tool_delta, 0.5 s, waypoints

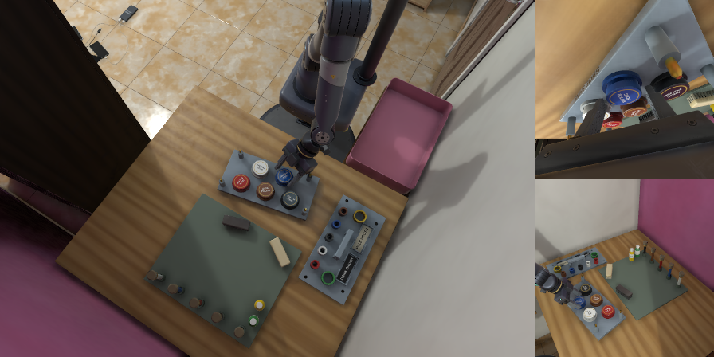R 67 1066 404, -46 83 -32, 57 0 -82, 65. Base. Camera 1116, 1 94 34, 100 -1 0

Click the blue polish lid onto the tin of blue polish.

R491501491499501500500 B500500500
